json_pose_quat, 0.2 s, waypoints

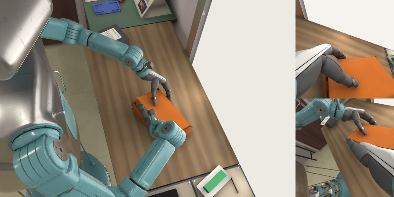R 327 -61 937, -80 43 -41, 60 60 -53, 30, tips 55 104 74, 27 143 97, 4 155 100. L 510 5 880, -11 -83 -54, -86 -20 47, 79, tips 17 1 125, 21 -90 126, 4 -96 125. Base. Camera 148 -522 1883, 26 47 -84, 92 -39 6
{"right": {"position": [0.327, -0.061, 0.937], "rotation": [0.542, -0.444, -0.713, 0.034], "gripper": 0.030, "thumb": [0.055, 0.104, 0.074], "index": [0.027, 0.143, 0.097], "middle": [0.004, 0.155, 0.100]}, "left": {"position": [0.510, 0.005, 0.880], "rotation": [0.437, 0.748, -0.459, 0.197], "gripper": 0.079, "thumb": [0.017, 0.001, 0.125], "index": [0.021, -0.090, 0.126], "middle": [0.004, -0.096, 0.125]}, "base": [0.000, 0.000, 0.000]}

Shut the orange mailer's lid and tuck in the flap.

{"right": {"position": [0.326, -0.061, 0.937], "rotation": [0.542, -0.440, -0.715, 0.033], "gripper": 0.031, "index": [0.027, 0.144, 0.097], "middle": [0.006, 0.157, 0.098]}, "left": {"position": [0.509, 0.004, 0.878], "rotation": [0.433, 0.748, -0.461, 0.200], "thumb": [0.015, 0.002, 0.125], "index": [0.021, -0.092, 0.126], "middle": [0.005, -0.095, 0.125]}, "base": [0.000, 0.001, 0.000]}
